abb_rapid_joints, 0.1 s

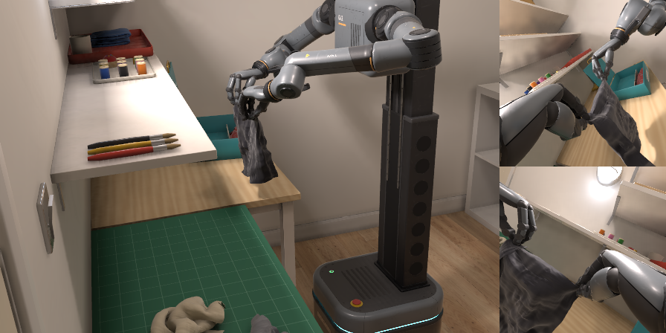R joints 27 56 -59 130 -14 -54 87, 525 -37 1070, 44 30 -84, 85 15 50, 0, tips 15 43 124, 24 50 125, 6 50 125, -13 47 121. L joints 33 86 -41 121 123 -26 -43, 533 164 1075, 20 -38 -90, -44 79 -43, 0, tips 14 -46 120, 24 -54 124, 6 -56 125, -13 -50 121. Torso joints 756. Base. Camera 970 1757 1581, -24 -90 -38, -96 28 -6
T_ROB_R: MoveAbsJ [27.4,55.9,-59.5,130.1,-13.7,-54.0,86.7], vmax, fine, tool0;
T_ROB_R: g_MoveTo 0.0;
T_ROB_R: Set_thumb [14.7,42.6,124.0];
T_ROB_R: Set_index [23.7,49.7,124.7];
T_ROB_R: Set_middle [5.6,50.0,124.7];
T_ROB_R: Set_ring [-12.6,47.2,120.5];
T_ROB_L: MoveAbsJ [33.2,85.9,-41.3,121.4,122.8,-26.0,-43.5], vmax, fine, tool0;
T_ROB_L: g_MoveTo 0.0;
T_ROB_L: Set_thumb [14.1,-46.0,120.4];
T_ROB_L: Set_index [24.1,-53.8,123.7];
T_ROB_L: Set_middle [5.6,-56.0,124.7];
T_ROB_L: Set_ring [-12.9,-50.4,120.8];
Set_torso [755.9];
Set_base [0.0,0.0,0.0];

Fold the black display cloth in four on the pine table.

T_ROB_R: MoveAbsJ [27.3,56.0,-59.5,130.6,-14.4,-55.0,86.4], vmax, fine, tool0;
T_ROB_R: Set_thumb [20.3,71.5,110.7];
T_ROB_R: Set_index [21.9,33.6,117.4];
T_ROB_R: Set_middle [5.6,41.4,120.5];
T_ROB_R: Set_ring [-13.1,47.1,120.5];
T_ROB_L: MoveAbsJ [33.4,85.7,-41.2,120.9,122.9,-27.2,-43.9], vmax, fine, tool0;
T_ROB_L: Set_thumb [19.4,-62.8,112.6];
T_ROB_L: Set_index [23.3,-41.7,118.2];
T_ROB_L: Set_middle [5.6,-48.3,120.9];
T_ROB_L: Set_ring [-13.0,-50.4,120.8];
Set_base [0.1,0.0,0.0];
